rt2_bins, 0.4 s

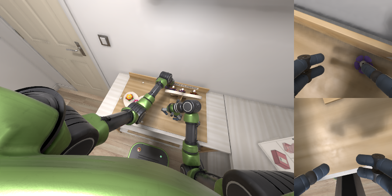R 397 -74 111, 0 0 -100, -17 -99 0, 42, tips 0 -30 130, 12 29 131, -12 29 131. L 714 27 48, 32 30 -90, 33 -93 -19, 62, tips 0 40 139, 12 -39 140, -12 -39 140. Base. Camera 99 18 811, 49 14 -86, 28 -96 0

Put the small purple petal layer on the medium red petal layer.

0 128 128 128 128 128 128 171 128 128 128 128 128 128 128 128 128 129 128 119 128 128 128 131 128 128 128 128 128 128 128 128 128 128 128 128
